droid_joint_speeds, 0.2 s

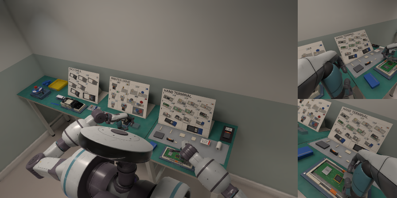R joints 58 42 -58 126 25 -73 64, 581 -25 42, -2 22 -97, 99 17 2, 9, tips 24 36 134, 27 76 136, 9 55 79. L joints 6 64 17 124 81 -54 13, 556 364 176, 3 -40 -92, -96 25 -14, 10, tips 24 -37 133, 26 -80 135, 9 -54 93. Torso joints 475. Base. Camera -170 -356 1259, 63 44 -64, 47 -87 -13

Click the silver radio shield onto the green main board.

[-0.11, -0.30, -0.07, 0.10, -0.53, -0.60, 0.63, 1.00, 0.000, 0.000, 0.000, 0.000, 0.000, 0.000, 0.000, 0.000, 0.000, 0.00, 0.00, 0.00, 0.01, 0.00, 0.00, 0.01, 0.92, 0.000, 0.000, 0.000, 0.000, 0.000, 0.000, 0.000, 0.000, 0.000, -0.002, 0.000, 0.000, 0.00]
